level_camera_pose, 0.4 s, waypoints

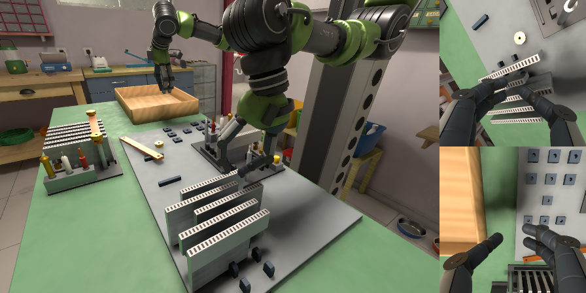R -213 179 803, 0 100 0, 63 0 -78, 28, tips 0 -23 145, 12 22 146, -12 23 147. L 34 213 318, -37 92 -8, 93 37 -1, 16, tips 0 17 145, 12 -16 146, -12 -16 146. Base. Camera 348, 1 47 88, 100 -2 0
R447545451500600500563500422028t500500500i500500500m500500500 L508553329463592492593537499016t500500500i500500500m500500500 B500500500

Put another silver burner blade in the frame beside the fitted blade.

Rt500501500 L506554312484598512580520443015
